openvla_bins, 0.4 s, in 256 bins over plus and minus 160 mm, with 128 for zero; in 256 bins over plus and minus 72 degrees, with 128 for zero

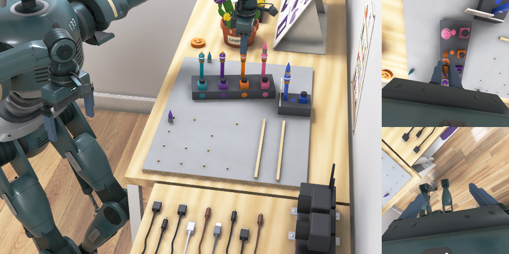R -281 -8 1497, 1 81 59, -60 48 -64, 110. L 171 -253 2051, 0 80 60, -19 59 -79, 15. Base. Camera 1967, -1 -81 -59

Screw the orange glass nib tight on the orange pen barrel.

128 128 128 128 128 128 255 128 128 128 129 195 178 26 128 128 128
